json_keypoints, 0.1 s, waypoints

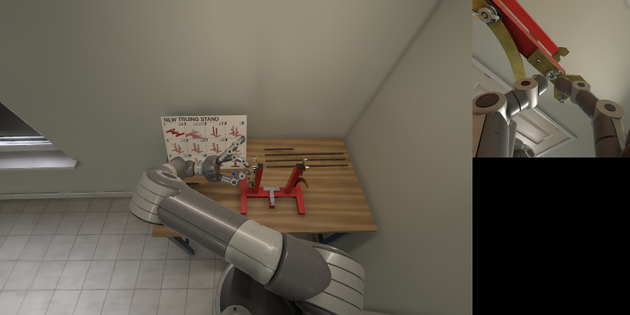R 430 229 255, 21 -98 0, 68 15 71, 7, tips 0 -16 176, 30 123 158, 0 14 178, -30 126 156. Base. Camera 9 172 981, 54 12 -83, 22 -98 0
{"arm": {"points": [404.4, 346.0, 255.0, 420.7, 226.7, 245.7, 439.4, 230.9, 265.2], "thumb": [0.0, -16.4, 175.8], "index": [30.3, 123.4, 158.2], "middle": [0.0, 14.2, 178.0], "ring": [-30.3, 125.6, 156.1]}, "base": [0.0, 0.0, 0.000]}

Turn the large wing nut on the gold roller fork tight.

{"arm": {"points": [404.9, 346.2, 254.7, 416.7, 226.1, 253.2, 443.0, 231.7, 257.9], "thumb": [0.0, -16.6, 175.7], "index": [30.3, 125.9, 156.5], "middle": [0.0, 14.6, 178.1], "ring": [-30.3, 125.7, 155.5]}, "base": [0.1, 0.0, 0.000]}
